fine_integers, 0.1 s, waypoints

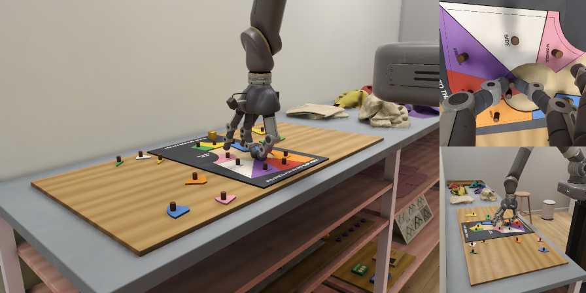R 550 22 41, 5 0 -100, 100 -2 5, 7, tips 0 -18 175, 30 95 176, 0 13 178, -30 94 176. Base. Camera -153 670 315, 77 -58 -26, -60 -80 -3
54964,2173,4096,22214,21752,522,742,0,-1763,17543,3034,9524,17582,0,1309,17835,-3034,9435,17628,0,0,0

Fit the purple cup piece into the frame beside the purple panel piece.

54937,2174,4062,22133,21835,486,886,0,-1899,17532,3034,9564,17588,0,1453,17806,-3034,9411,17638,0,0,12
